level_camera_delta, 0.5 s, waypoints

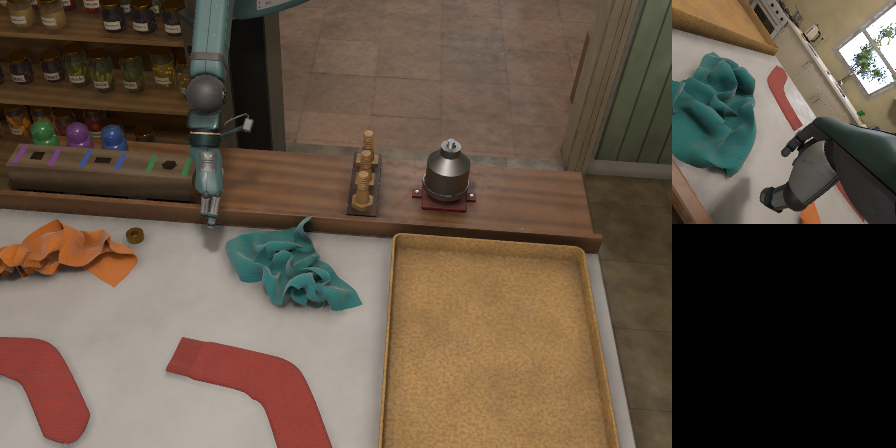R -248 1059 1116, -13 99 -1, 10 0 -99, 34, tips 15 13 124, 15 80 125, 6 44 74. Base. Camera 1163, 0 70 72, 100 0 0

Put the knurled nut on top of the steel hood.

R331549528498501520499t500499500i500500500m499500500 B500500500
